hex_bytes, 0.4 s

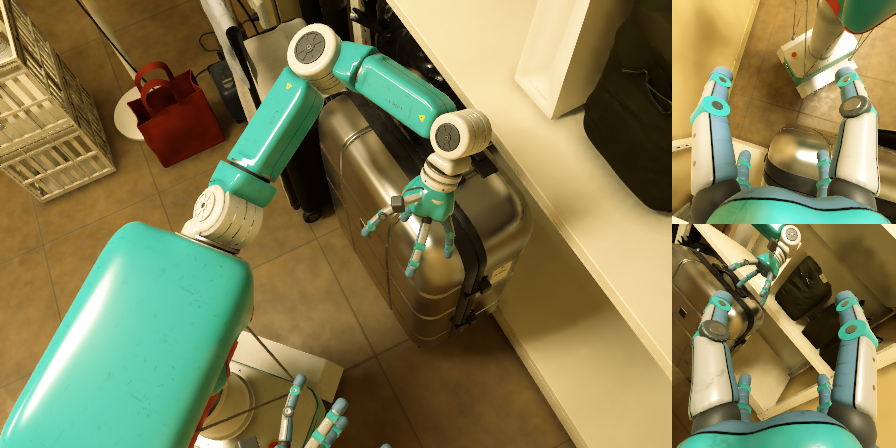R -80 783 98, 62 7 78, 78 5 -62, 126, tips 0 -73 123, 72 0 123, 0 72 123, -72 0 123. L 26 865 387, -38 82 -42, -92 -35 16, 126, tips 0 72 123, 73 0 123, 0 -73 123, -73 0 123. Camera 1724, -10 89 44, 99 11 0

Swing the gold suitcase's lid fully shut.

done
